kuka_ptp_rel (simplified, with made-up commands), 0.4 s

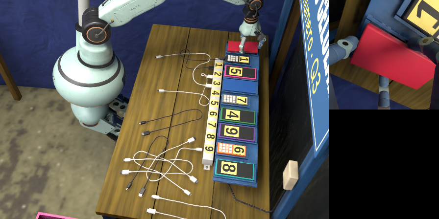R joints 1 47 60 -2 58 -162, 648 -21 93, 9 -4 -100, -95 31 -10, 78, tips 0 -49 146, 40 24 147, -39 22 146. Torso joints 243. Base. Camera 81 -1226 1232, 8 61 -78, 99 -15 -1

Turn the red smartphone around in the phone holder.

PTP_REL {A1 -0.22, A2 -0.70, A3 1.41, A4 -0.08, A5 -0.70, A6 0.28}
GRIP(92.7)
SET_thumb({thumb_x 0.0, thumb_y -5.6, thumb_z 0.0})
SET_index({index_x 6.1, index_y 3.2, index_z 0.2})
SET_middle({middle_x -8.6, middle_y 6.1, middle_z 0.0})
